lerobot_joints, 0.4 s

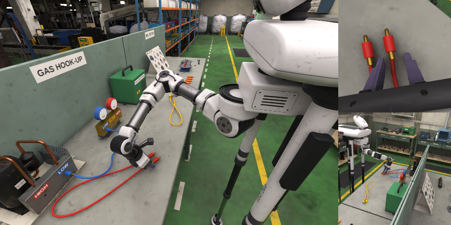R joints 39 98 -111 120 -81 95 23, 566 28 18, -30 -40 -87, -81 58 1, 34. Torso joints 684. Base. Camera 346 481 637, 21 -81 -55, -97 -25 -2
{"j1.pos": 39.4, "j2.pos": 98.1, "j3.pos": -111.5, "j4.pos": 119.8, "j5.pos": -81.0, "j6.pos": 94.5, "j7.pos": 23.2, "grip.pos": 31, "t1.pos": 684.3, "forward.pos": 0.0, "left.pos": 0.0, "turn_left.pos": 0.0}

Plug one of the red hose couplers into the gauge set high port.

{"j1.pos": 43.1, "j2.pos": 99.1, "j3.pos": -112.3, "j4.pos": 123.8, "j5.pos": -82.0, "j6.pos": 93.6, "j7.pos": 23.3, "grip.pos": 31, "t1.pos": 684.3, "forward.pos": -0.1, "left.pos": 0.0, "turn_left.pos": 0.0}
